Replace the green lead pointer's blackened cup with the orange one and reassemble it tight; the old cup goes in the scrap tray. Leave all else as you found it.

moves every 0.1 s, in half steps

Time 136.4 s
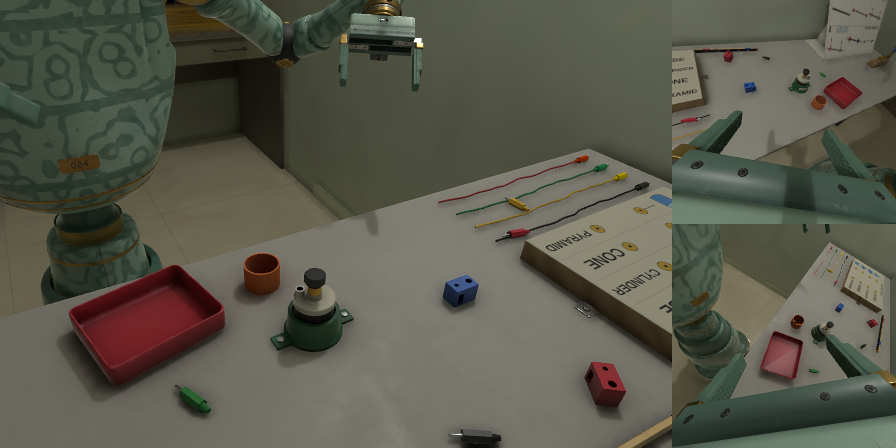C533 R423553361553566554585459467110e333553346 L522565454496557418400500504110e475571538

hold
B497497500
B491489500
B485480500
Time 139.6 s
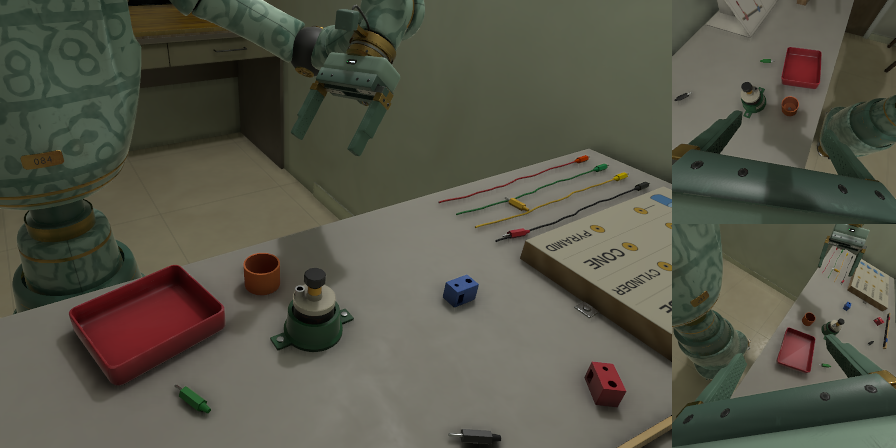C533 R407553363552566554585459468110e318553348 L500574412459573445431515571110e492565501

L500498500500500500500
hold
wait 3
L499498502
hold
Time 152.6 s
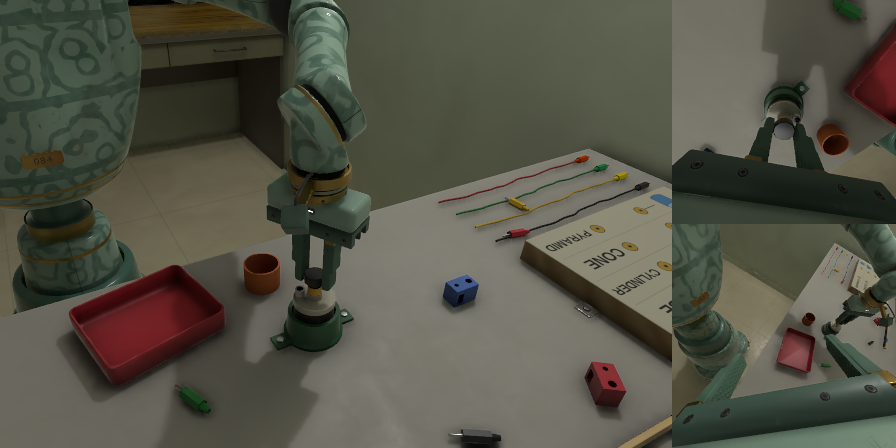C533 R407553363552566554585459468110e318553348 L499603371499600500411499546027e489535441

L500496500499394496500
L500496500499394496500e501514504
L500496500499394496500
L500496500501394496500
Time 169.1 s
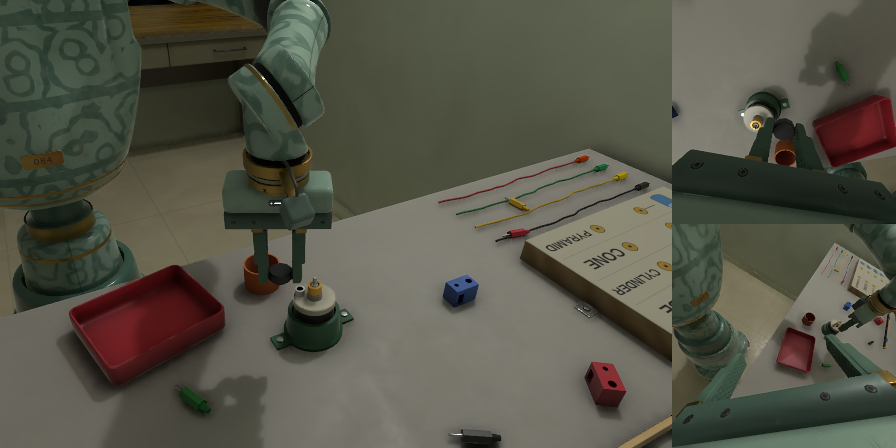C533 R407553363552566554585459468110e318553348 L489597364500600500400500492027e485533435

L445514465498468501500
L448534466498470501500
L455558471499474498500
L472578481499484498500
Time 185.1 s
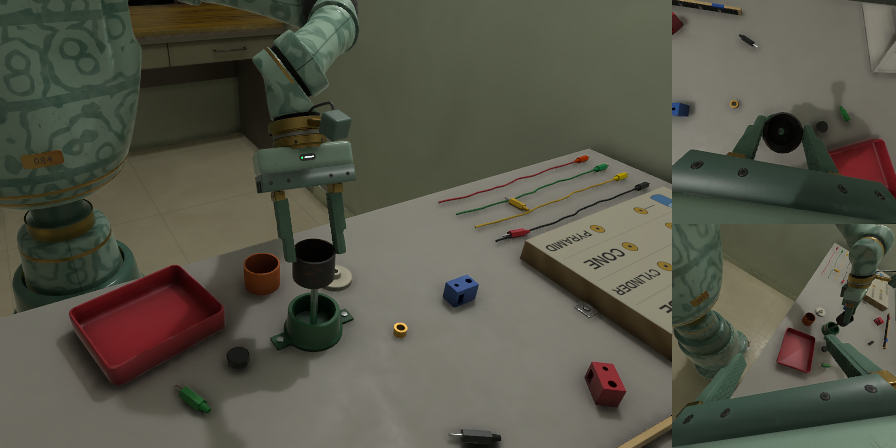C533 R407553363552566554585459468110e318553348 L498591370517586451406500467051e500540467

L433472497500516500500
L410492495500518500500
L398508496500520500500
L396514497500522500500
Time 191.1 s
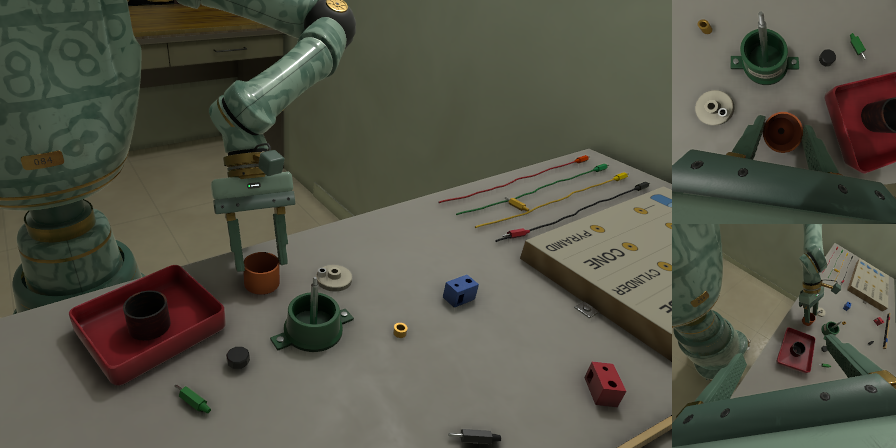C533 R407553363552566554585459468110e318553348 L480614392515587452405500470051e500548482

L498430501e509462502
L502412499
L511408487
L524416473
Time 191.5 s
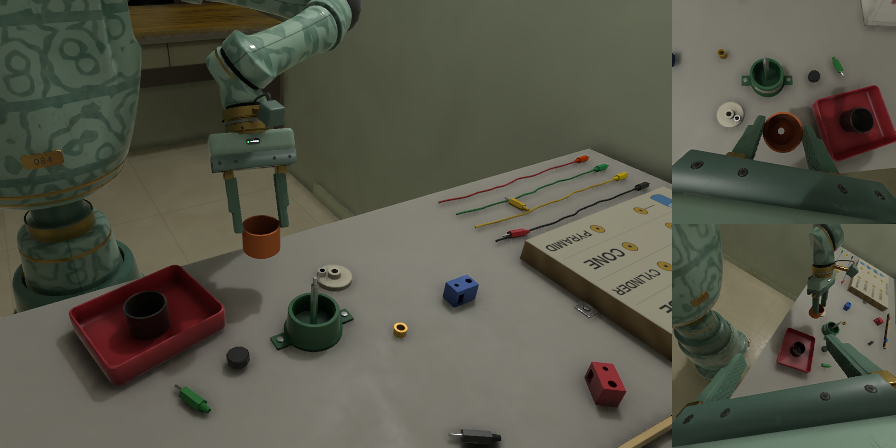C533 R407553363552566554585459468110e318553348 L480596391515586452405500470051e502540482

L543446451500498500500
L559474435500496500500
L565492427
L561500432499496498500
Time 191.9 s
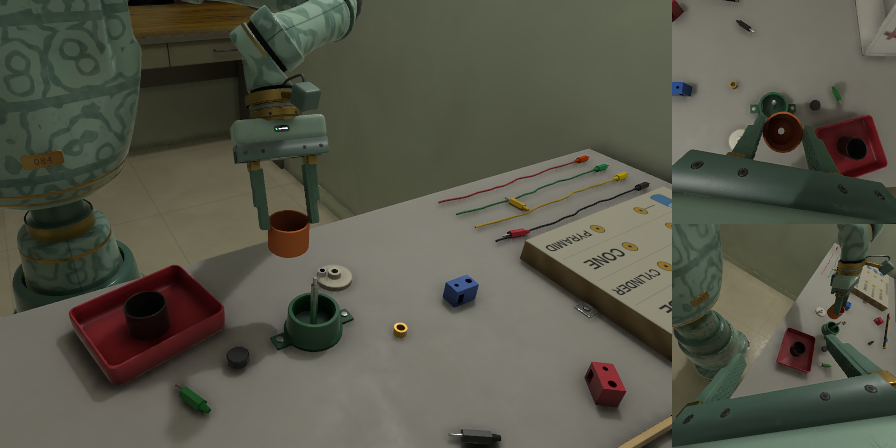C533 R407553363552566554585459468110e318553348 L492588378515587453405500468051e502537474

L546508448
L529516468
L513514486
hold
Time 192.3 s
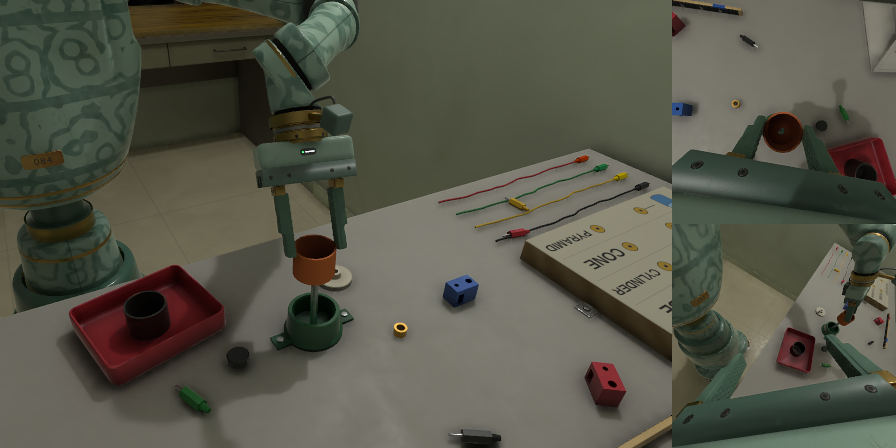C533 R407553363552566554585459468110e318553348 L499591370517587453406500467051e500539467

hold
L500498500
hold
L500500500
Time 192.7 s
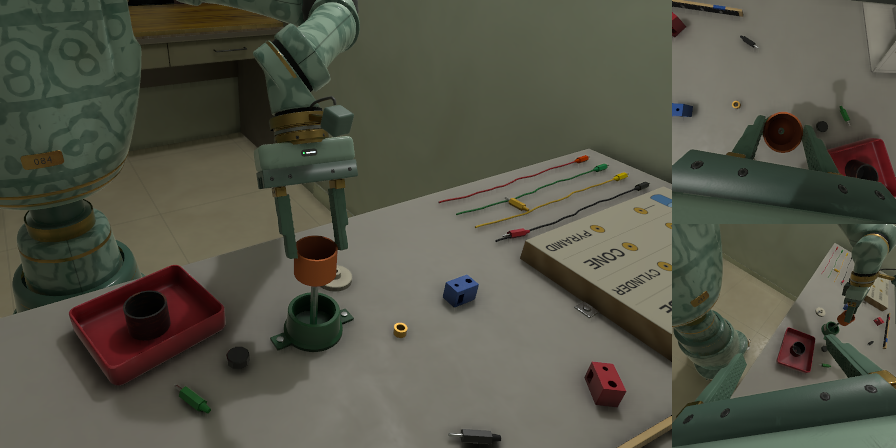C533 R407553363552566554585459468110e318553348 L500591370517587453406500467051e500539467

L501504502501500502500
L501510502
L498516501
L498522501
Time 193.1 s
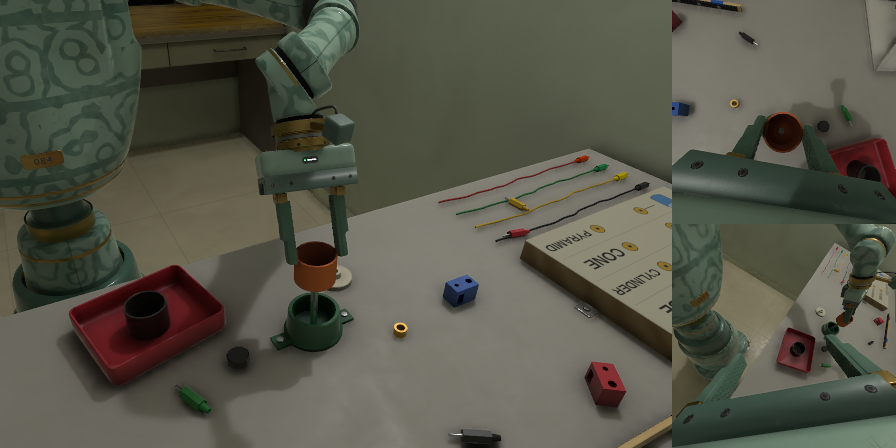C533 R407553363552566554585459468110e318553348 L500594370516587453406500467051e500540467

L498530501
L498536501
L499542502
L501546502
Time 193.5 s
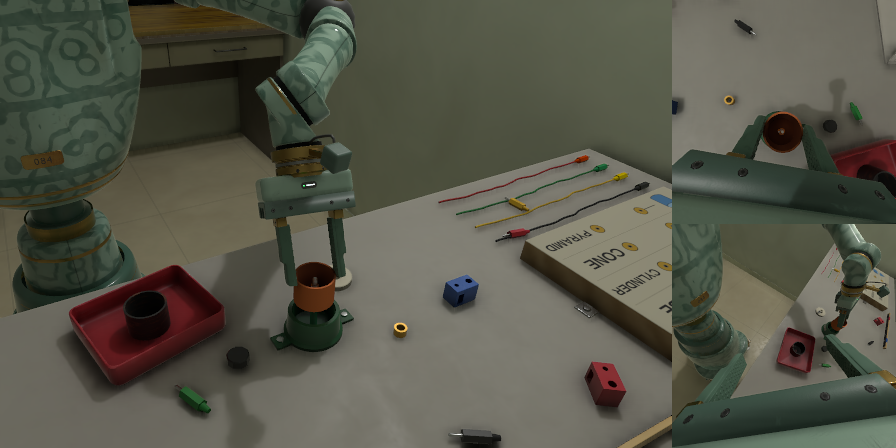C533 R407553363552566554585459468110e318553348 L500601370516587453406500467051e499544466

L500546500
L498542501
L499534502
L499526502e497506497
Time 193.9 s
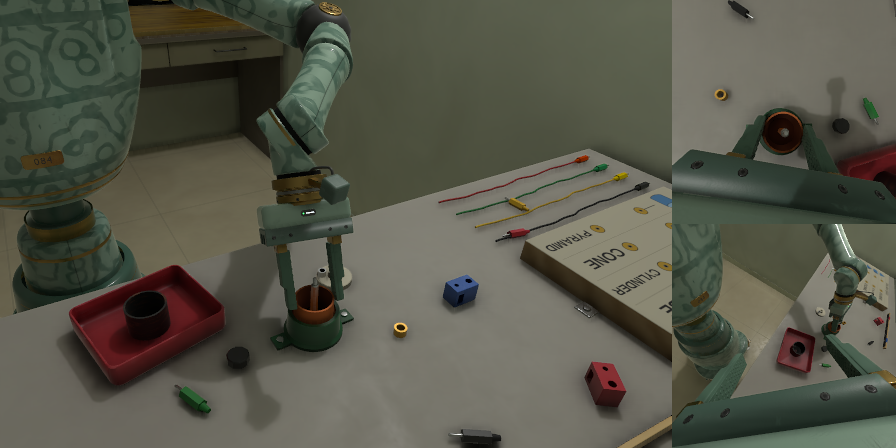C533 R407553363552566554585459468110e318553348 L500612370516587453406500467051e498549466

L498512501
hold
hold
L500500500500500500513
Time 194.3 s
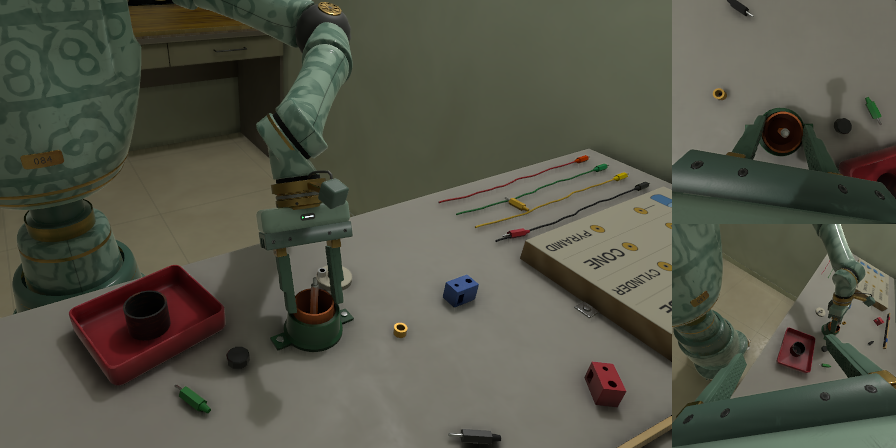C533 R407553363552566554585459468110e318553348 L500612370517587453406500467051e498549466

hold
hold
hold
L499496502
L499482502
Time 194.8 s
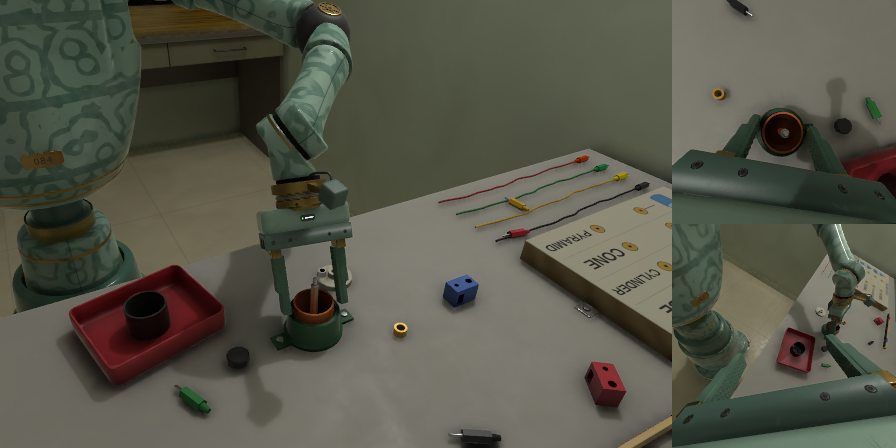C533 R407553363552566554585459468110e318553348 L500613370517587453406500467064e498549466

L500464500
L500442500
L502430508500498500503
L511442541500494500500
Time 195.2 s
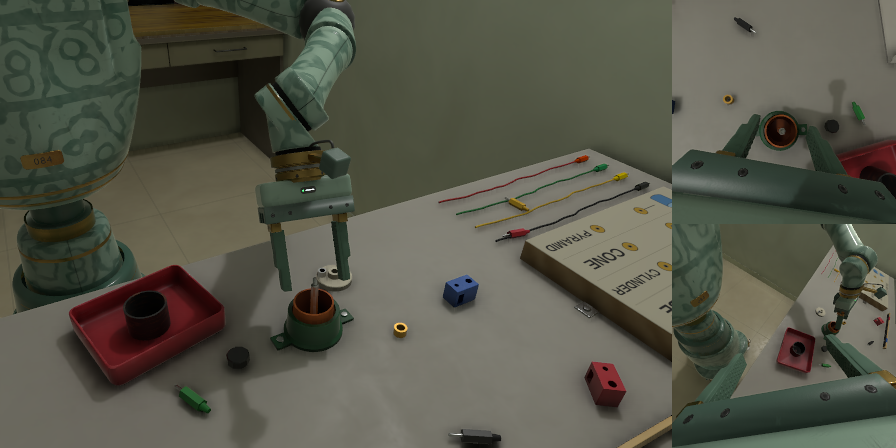C533 R407553363552566554585459468110e318553348 L500603370517586453406500466064e499543467

L520468575500490500506
L526492597500486500500
L527514600500484500500
L522548581498486501500
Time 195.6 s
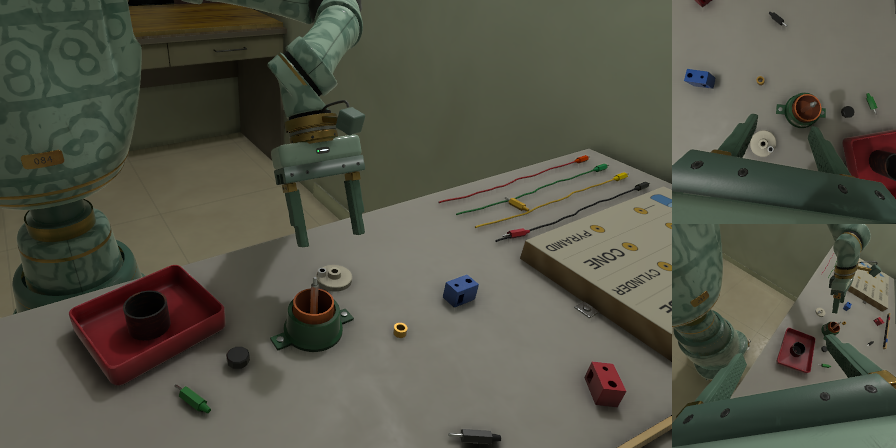C533 R407553363552566554585459468110e318553348 L504598386521586454409500458070e502540485

L515574556500488500500
L508576531500492500500
L501560510500494500503
L499534502
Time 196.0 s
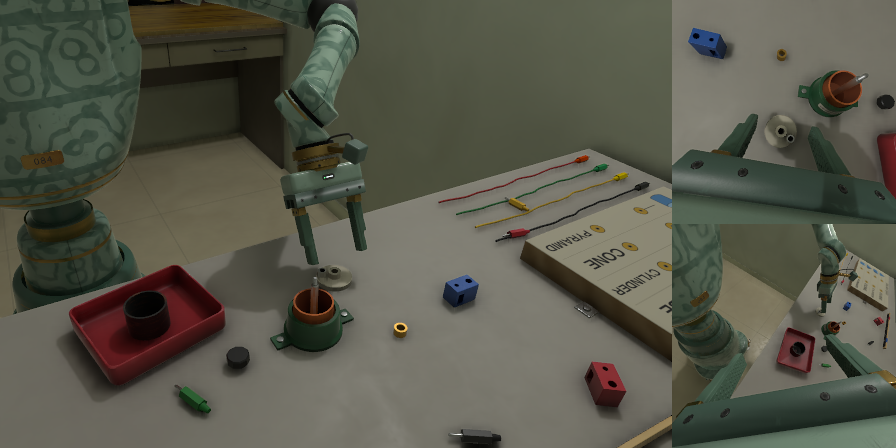C533 R407553363552566554585459468110e318553348 L507613397525586456413500451070e501545490

hold
hold
hold
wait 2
L500512500500500500497
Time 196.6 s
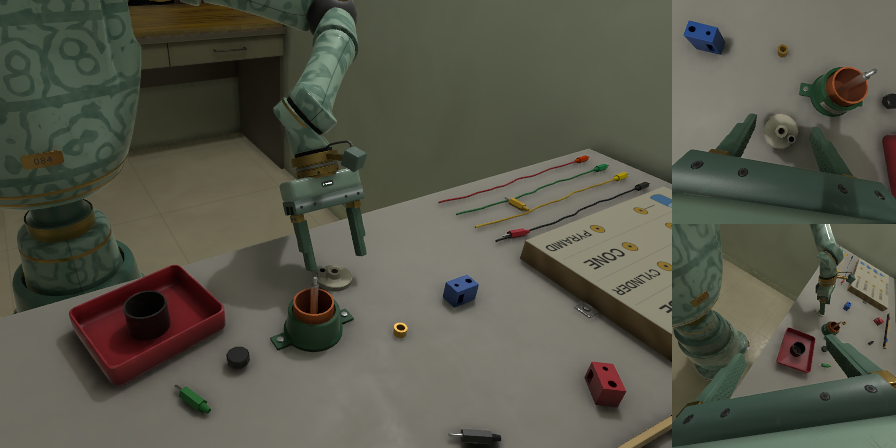C533 R407553363552566554585459468110e318553348 L507615397525586456413500451073e501546490

L500526500500500500494
L498532501
L498530499e498508492
L500520500
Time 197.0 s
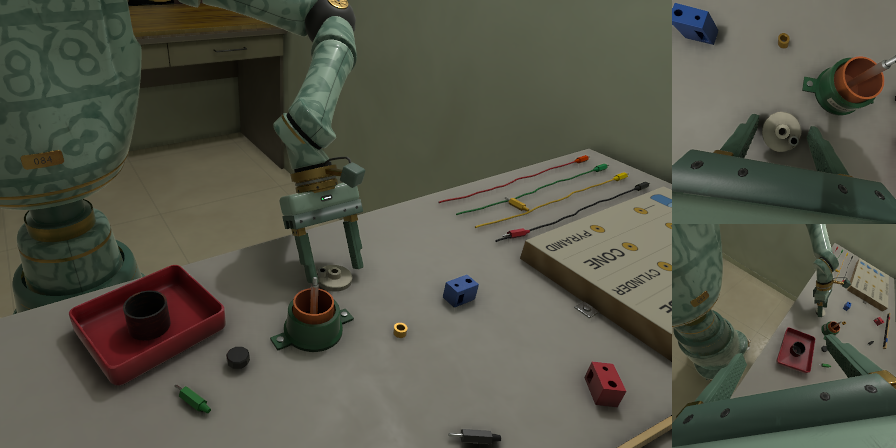C533 R407553363552566554585459468110e318553348 L507621397525586456413500451067e500549488

L500506500
L499502502
hold
hold
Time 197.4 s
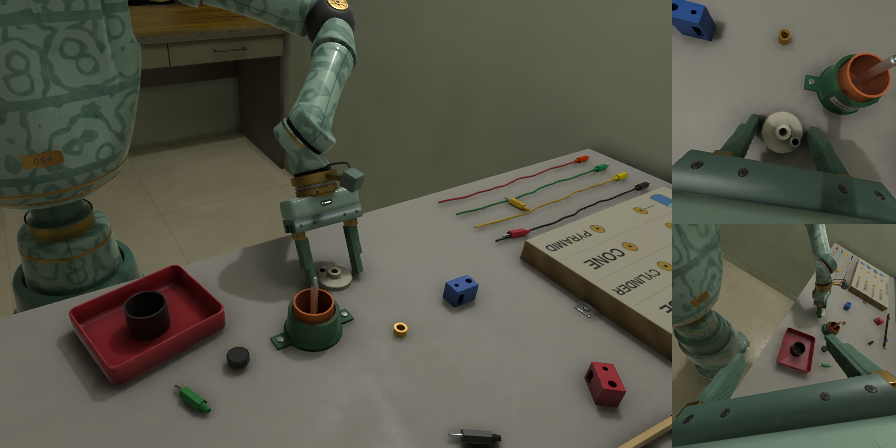C533 R407553363552566554585459468110e318553348 L507622397525586456413500451067e500549488

L500498500499500498483
hold
hold
hold
L498500501500500500495
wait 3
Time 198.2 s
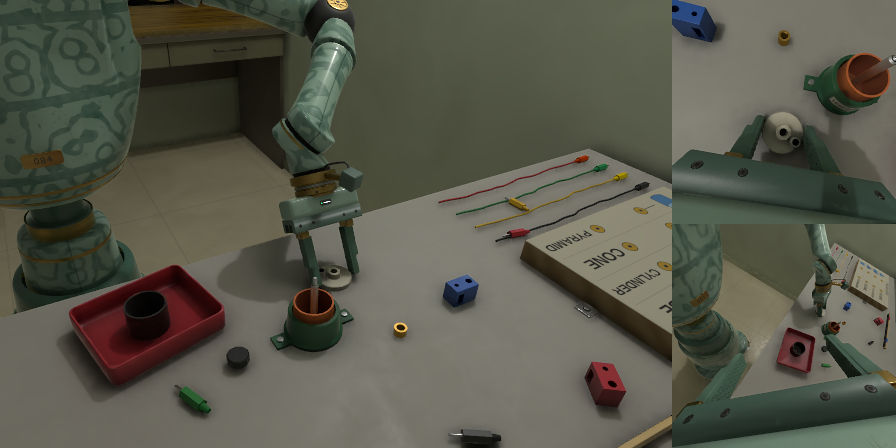C533 R407553363552566554585459468110e318553348 L507622397526586456413500451054e500549488

L501480502
L501456502
L500432500
L499414496
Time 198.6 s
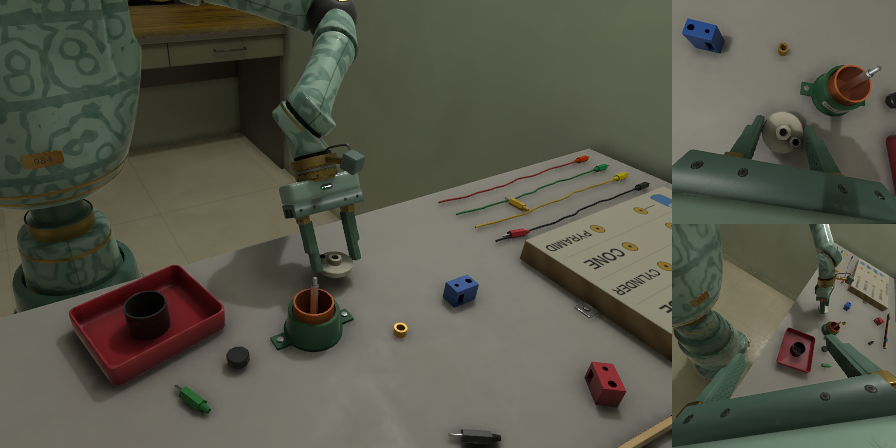C533 R407553363552566554585459468110e318553348 L507614397526586455413500451054e501545490

L496410486501502502500
L492416471501506502500
L485444444500510500500
L479472421500514500500e499494428
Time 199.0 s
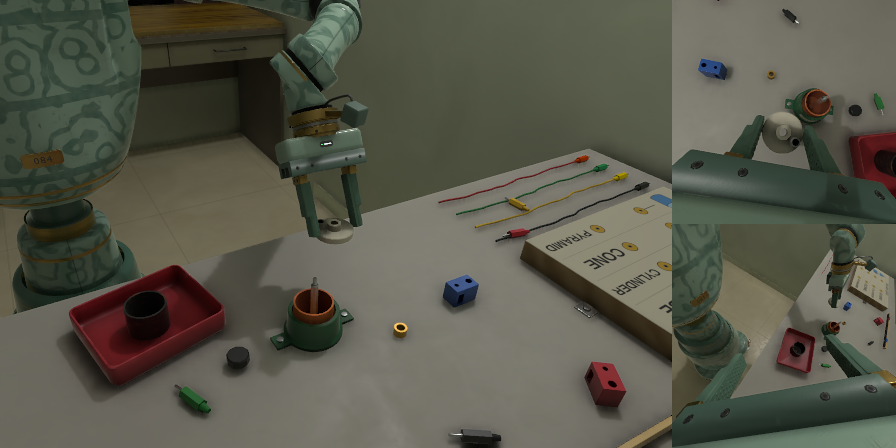C533 R407553363552566554585459468110e318553348 L505597390523586455411500454054e502540485

L474488410500518500500
L475496414500518500500
L481508437498512499500
L487516460498506499500
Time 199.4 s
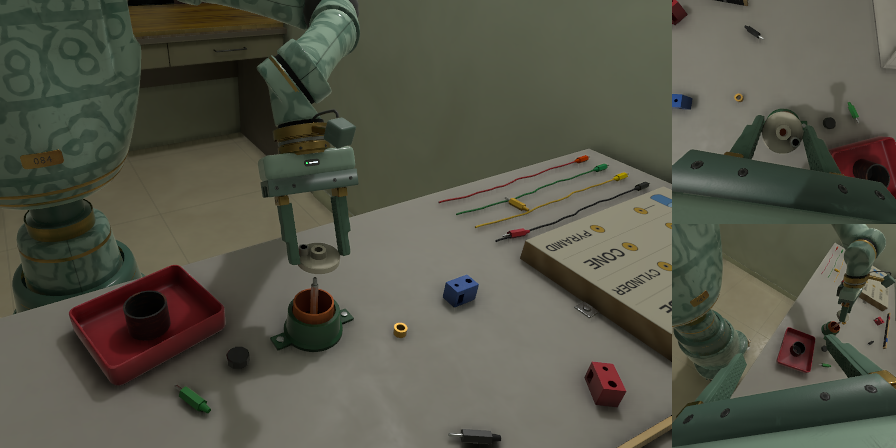C533 R407553363552566554585459468110e318553348 L500596373518586453406500465054e500541469

L495514483
L499504496500502500500
hold
hold
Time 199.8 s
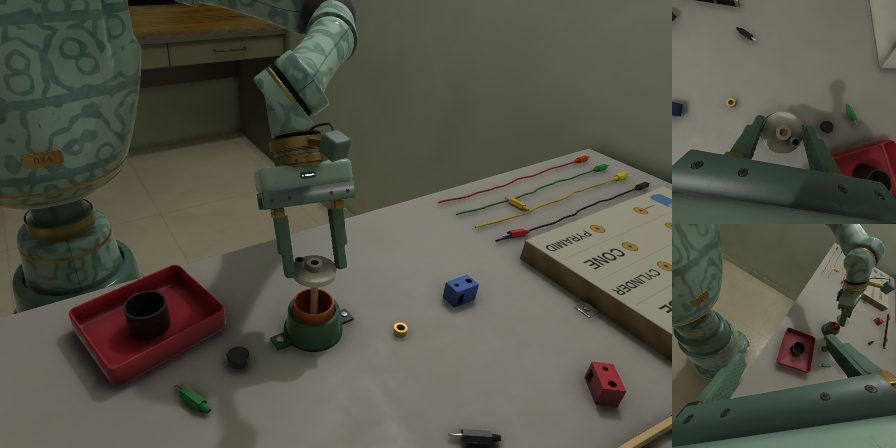C533 R407553363552566554585459468110e318553348 L499598370517586452406500467054e499542467

L501504502
L501512502
L500518500
L500524500
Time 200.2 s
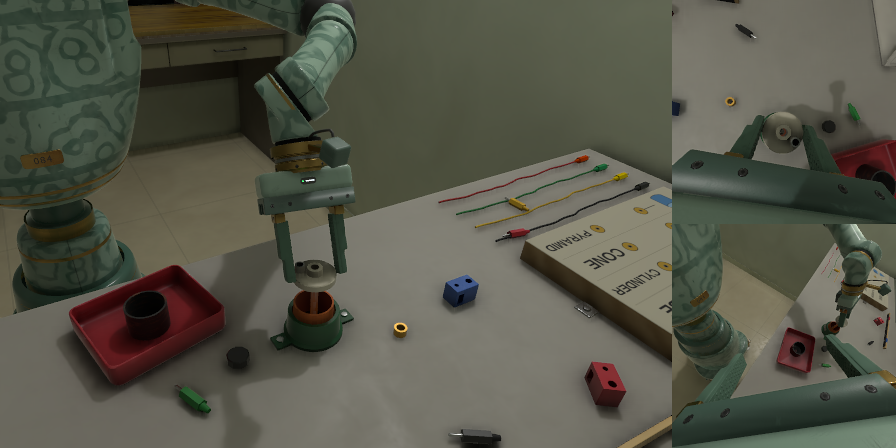C533 R407553363552566554585459468110e318553348 L500600370517586452406500467054e499543467

L499532502
L499538502
L498534501
L498526501
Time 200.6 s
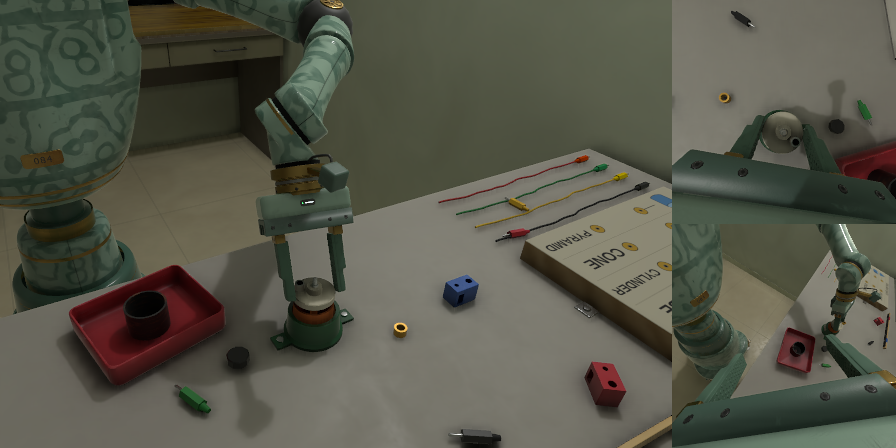C533 R407553363552566554585459468110e318553348 L500607370517586452406500467054e498547466

L498512501
hold
hold
L498500501500500500513
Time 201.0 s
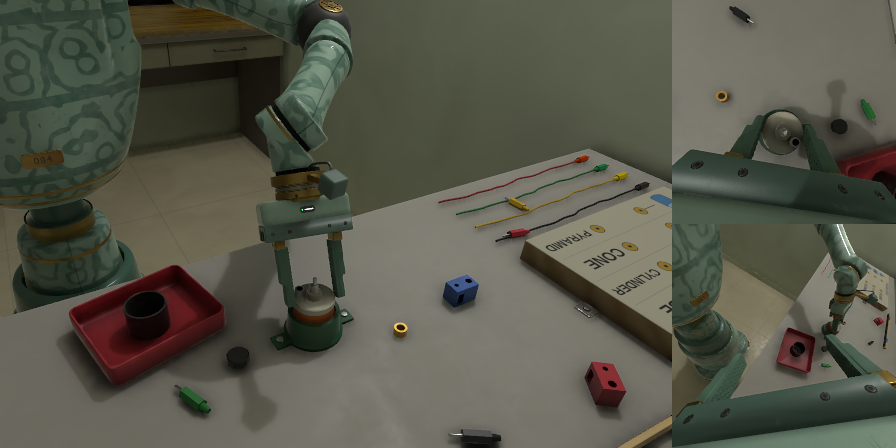C533 R407553363552566554585459468110e318553349 L500610370517586452406500467054e498548466

hold
hold
hold
L501476502
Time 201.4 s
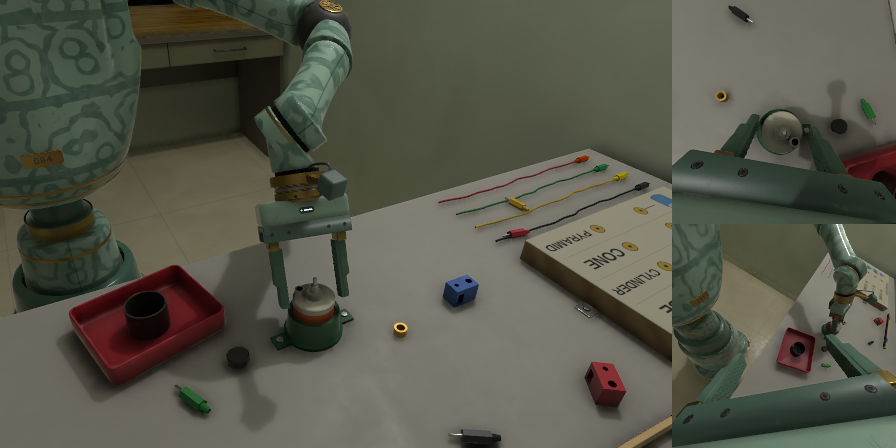C533 R407553363552566554585459468110e318553348 L499609370517586452406500467067e498548466

L501438502
L519428501498500501491
L550448501498504501500
L575476501498506501489
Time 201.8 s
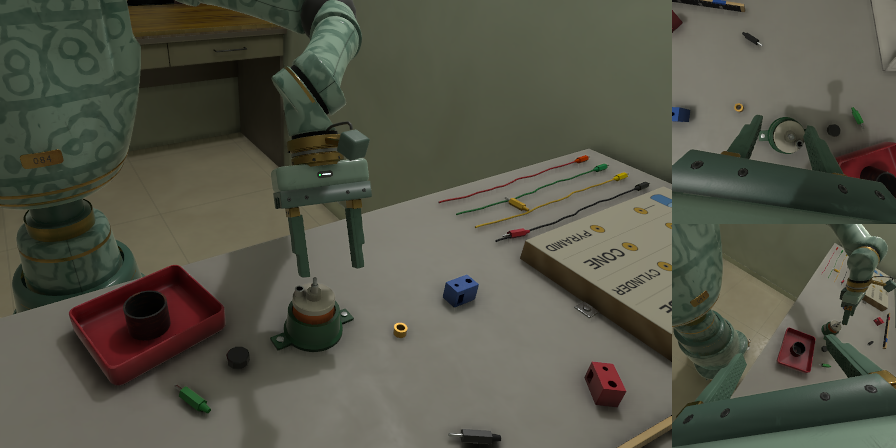C533 R407553363552566554585459468110e318553348 L506597370516586451405500469047e500542468

L589494501498508499500
L589510501496508499490
L581528501496508499500
L563550502498508499500
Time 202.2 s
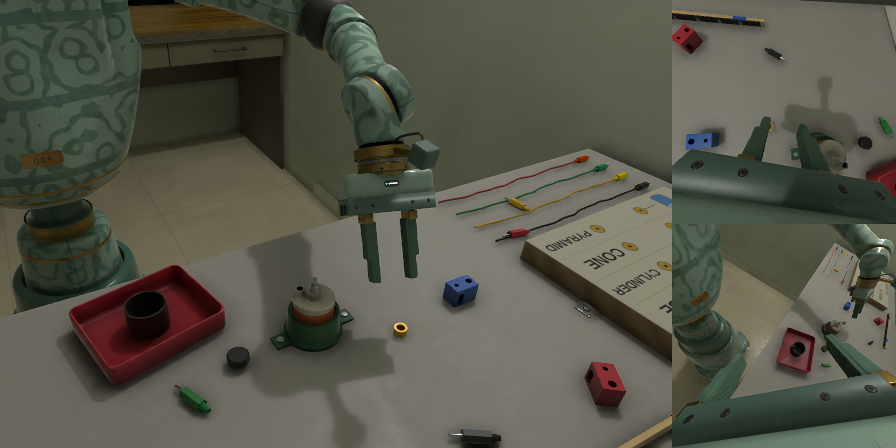C533 R407553363552566554585459468110e318553348 L524600370514584448404499474037e499544468

L535572501498506499500
L515576500
L502560501498502499500
L499540502499502498497
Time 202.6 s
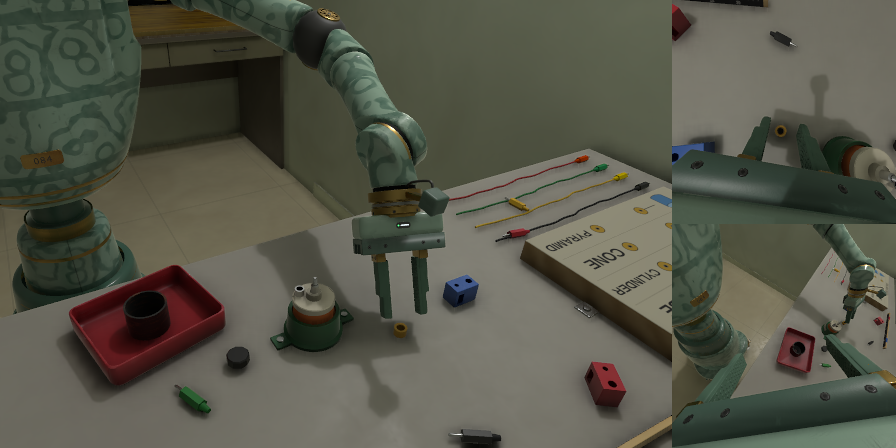C533 R407553363552566554585459468110e318553348 L529615370513583446403500477035e496551465

hold
hold
hold
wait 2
L502520499498500501496
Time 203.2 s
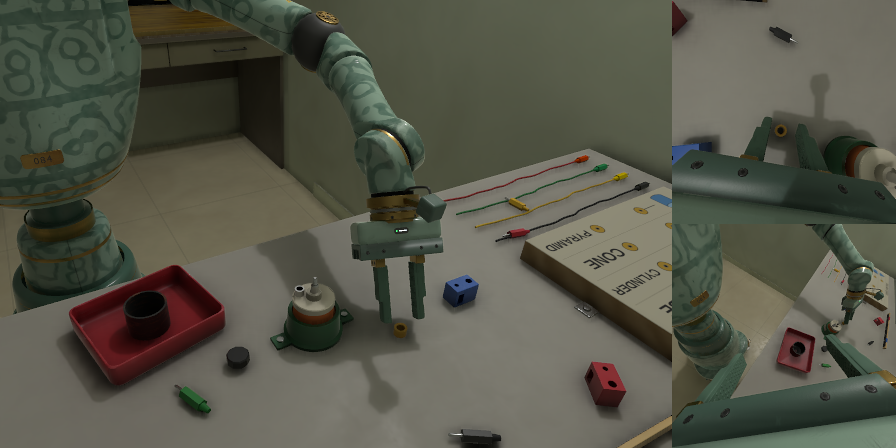C533 R407553363552566554585459468110e318553348 L529616370513583446403500477034e496552464

L502536499
L499526498
L499508498
hold
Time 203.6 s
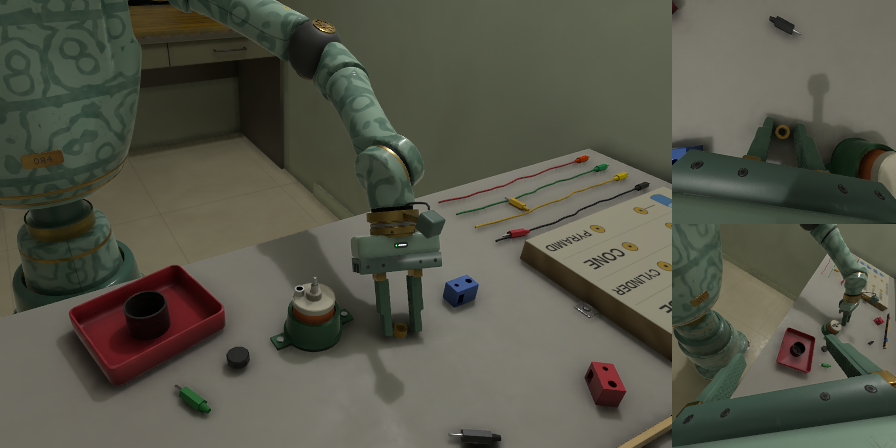C533 R407553363552566554585459468110e318553348 L529622369513583446403500477030e494555462

hold
L498498501500500500484
hold
hold
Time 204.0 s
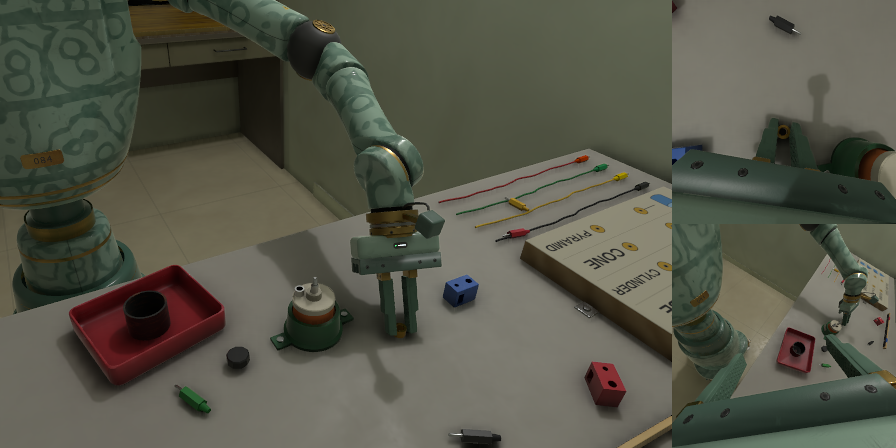C533 R407553363552566554585459468110e318553348 L529622369513583446403500477017e494555463

L501500502
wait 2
L500478500
L500454500
L501428502
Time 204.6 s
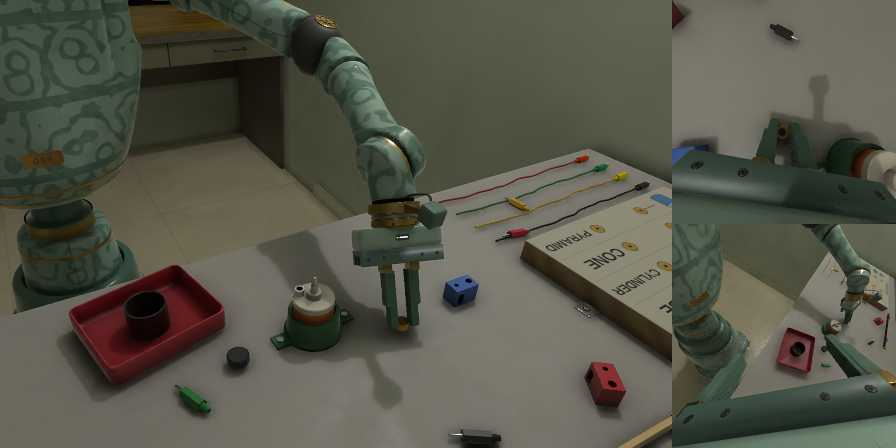C533 R407553363552566554585459468110e318553349 L529619369513583446403500477017e496552464

L496412501
L482406501500498500500
L463416502500496500500
L436446500500492500500
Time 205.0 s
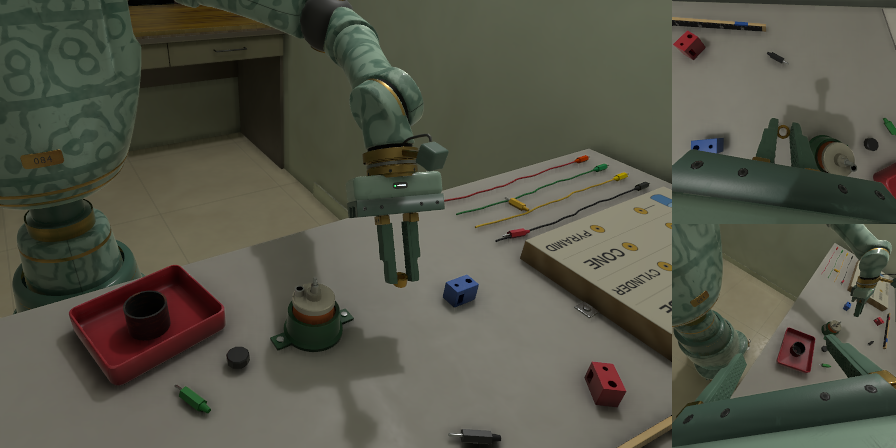C533 R407553363552566554585459468110e318553348 L527600370513583446403500476017e500544469

L413474500500490500500
L405492500500490500500
L409500501500490500500
L432510500e499498490
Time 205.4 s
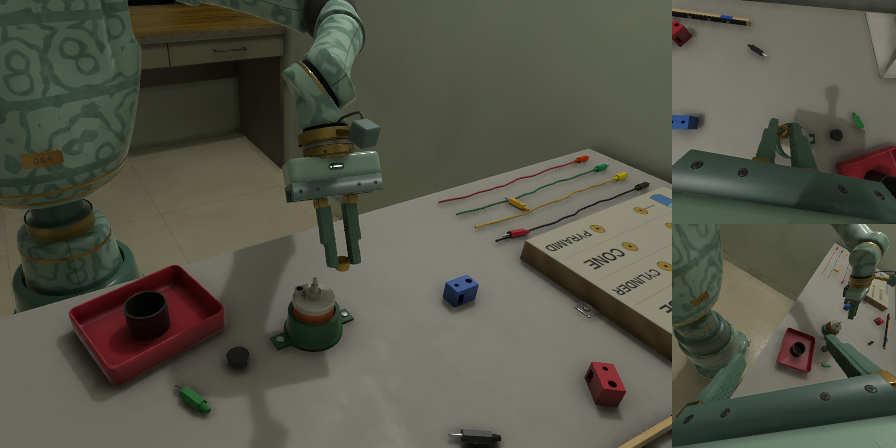C533 R407553363552566554585459468110e318553349 L508595370518583447405500469017e500543471

L454516500501496502500e498504492
L477512500e498506494
L494504500500500500500
hold
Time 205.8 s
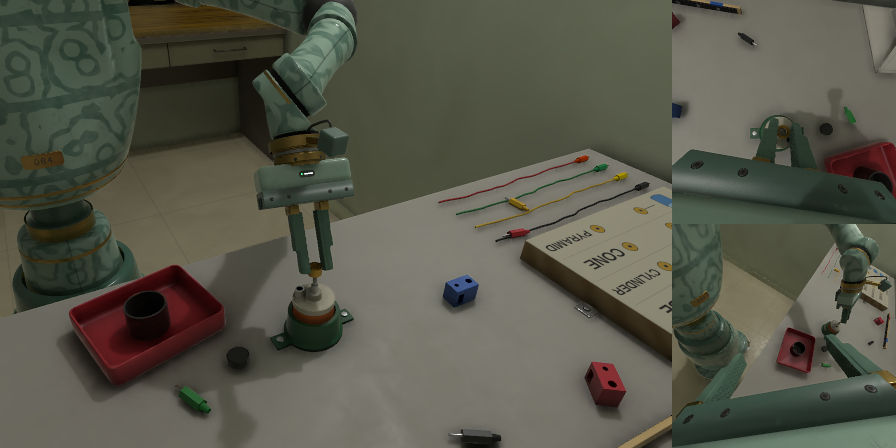C533 R407553363552566554585459468110e318553348 L500598370518583448406500466017e500543469

hold
L498502501
L498508501
L500514500
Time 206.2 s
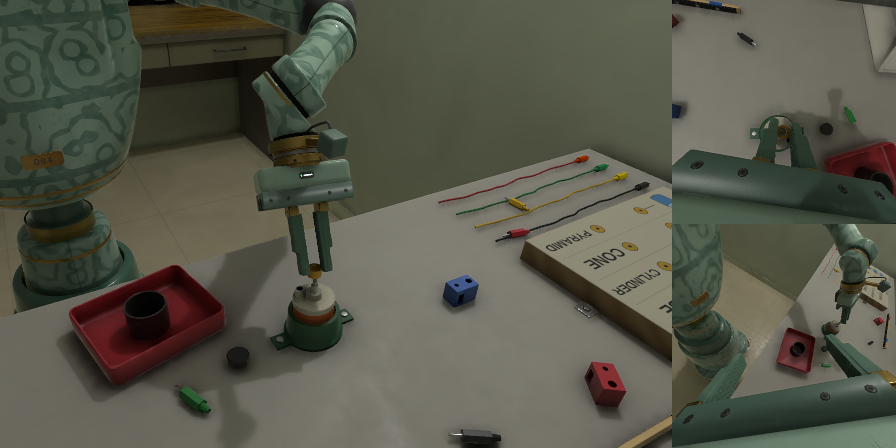C533 R407553363552566554585459468110e318553348 L499598370518583447406500467017e500543469

L501516502
L499516502
L501516502
L500518500
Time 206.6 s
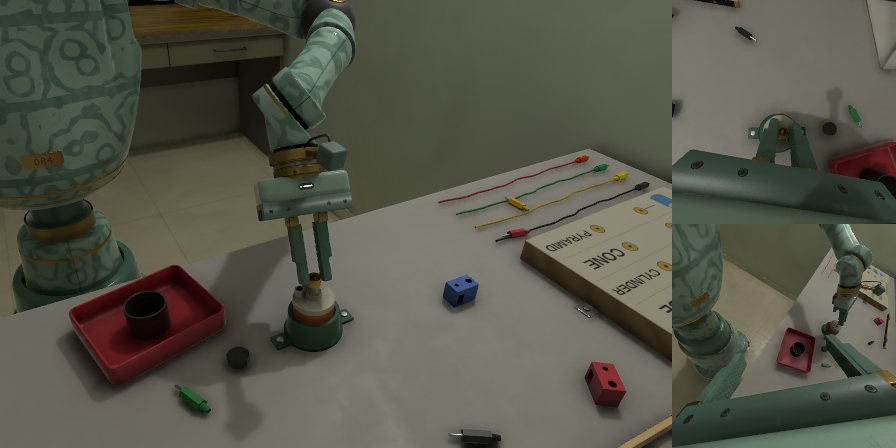C533 R407553363552566554585459468110e318553348 L499602370518583447406500467017e499545469

L500516500
L498510501
hold
hold
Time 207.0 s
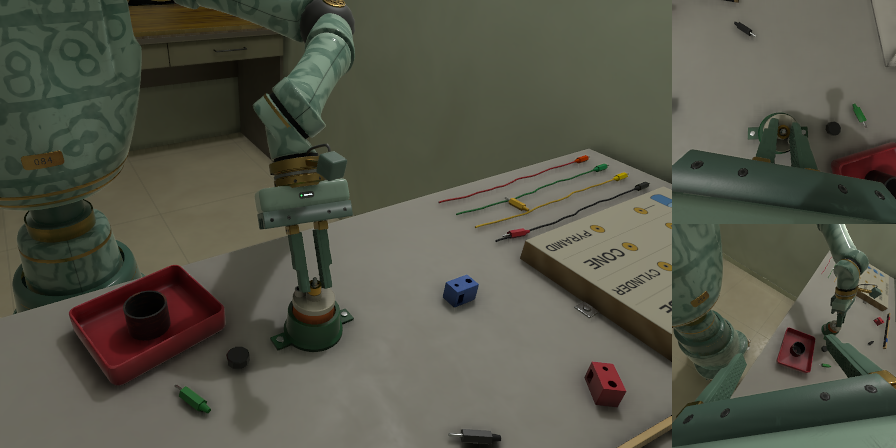C533 R407553363552566554585459468110e318553348 L500605370519583448406500466017e499546469

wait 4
L498498499
hold
hold
L498498499500500500513
hold
hold
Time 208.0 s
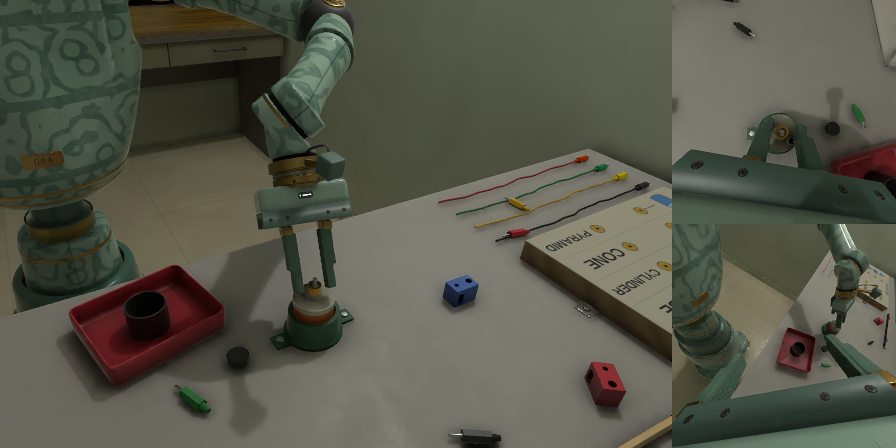C533 R407553363552566554585459468110e318553348 L499605369519583448406500466030e499546468

hold
L501486502
L501466502
L488458493507498502504
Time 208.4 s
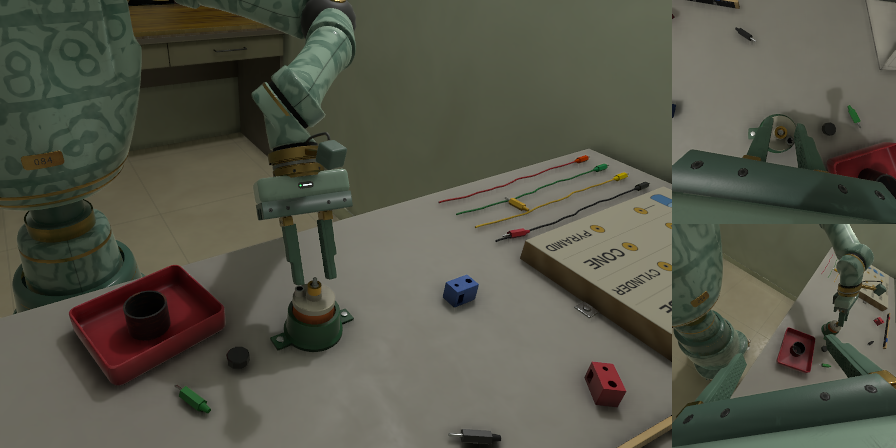C533 R407553363552566554585459468110e318553348 L499600369518584448406500466033e499545469

L465466478519494507500
L448484466528492513505
L440498460533492516500
L440508462535490515504
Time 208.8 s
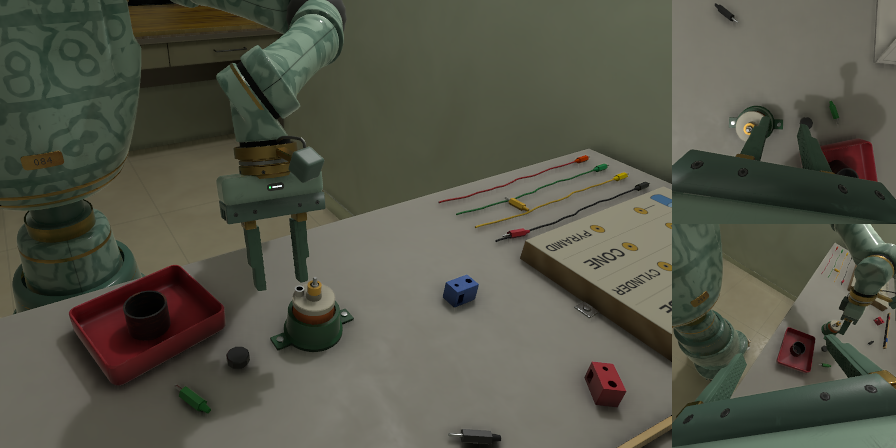C533 R407553363552566554585459468110e318553348 L488598362512594468408498461043e495540453

L441516464535490514500
L447536471533490514500
L459562480531492515500
L472572489526494512500
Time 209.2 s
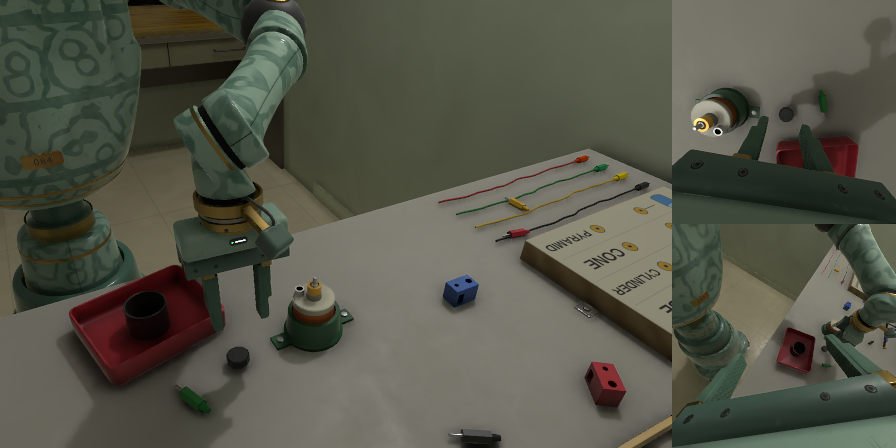C533 R407553363552566554585459468110e318553348 L478608356502600493411499454043e481541432

L487566497519494507500
L499546502509496504503
L501520504
hold
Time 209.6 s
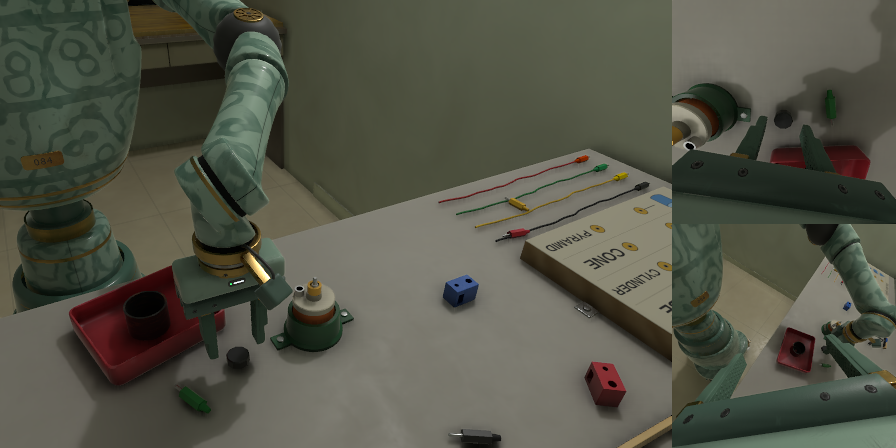C533 R407553363552566554585459468110e318553348 L477617356499600500412500452046e472546426

hold
hold
hold
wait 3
L502500499
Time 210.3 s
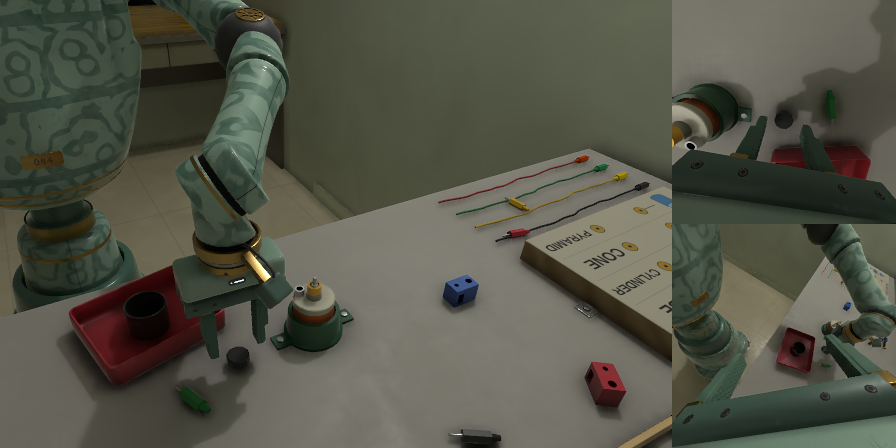C533 R407553363552566554585459468110e318553348 L477616356500600500412500452046e473546426

hold
hold
hold
L501510502500506500497
L501520502500514500494
